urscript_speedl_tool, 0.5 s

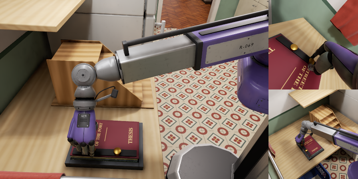R -110 518 351, 0 100 0, 3 0 -100, 3, tips 13 29 122, 18 61 122, 7 33 75, -9 29 69, -17 30 59. Base. Camera 576, 3 62 79, 100 -4 0

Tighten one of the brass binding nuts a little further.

speedl(in_tool([-0.001, 0.000, -0.001, 0.00, 0.00, 0.56]), a=5)
rq_move(255)
set_thumb([0.008, 0.021, -0.013])
set_index([0.004, -0.022, -0.010])
set_middle([0.001, 0.001, -0.008])
set_ring([0.000, 0.001, -0.008])
set_little([0.000, 0.002, -0.003])
set_base([0.000, 0.000, 0.000])
